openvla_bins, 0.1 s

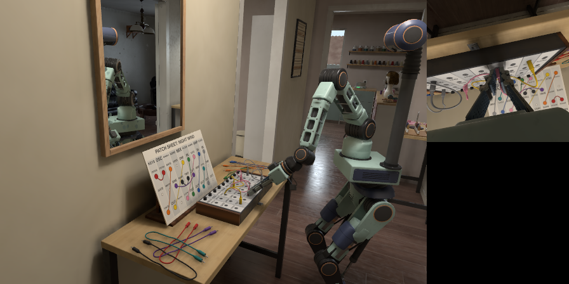R 175 218 1339, -69 57 44, -37 24 -90, 11. Base. Camera 1450, 3 -96 -28

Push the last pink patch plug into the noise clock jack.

128 131 129 128 128 128 0 128 128 128
